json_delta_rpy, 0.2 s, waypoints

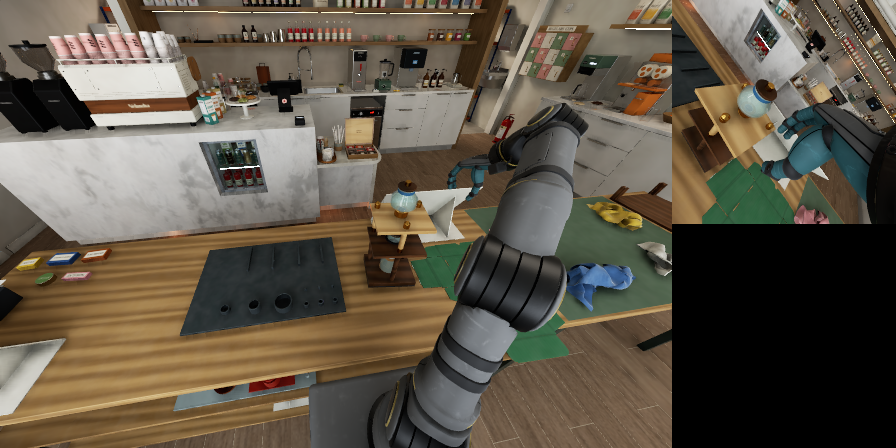R 460 -247 1254, 2 0 -100, 98 20 2, 45, tips 13 11 104, 20 68 105, 6 68 105. Base. Head -9 41. Camera 23 146 1571, 74 -11 -66, -15 -99 0

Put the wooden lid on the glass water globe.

{"done": true}
